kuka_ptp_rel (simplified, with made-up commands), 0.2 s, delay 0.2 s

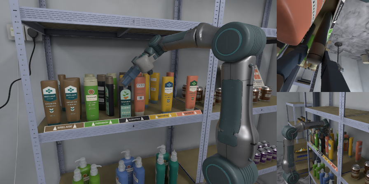R joints -13 -1 95 42 77 -82, 434 261 1210, 2 67 -74, -100 2 -1, 45. Torso joints 43. Base. Camera -295 415 1333, 93 -29 -22, -29 -96 1

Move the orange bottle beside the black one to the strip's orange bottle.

PTP_REL {A1 4.16, A2 -0.53, A3 -0.19, A4 4.74, A5 3.26, A6 -2.90}
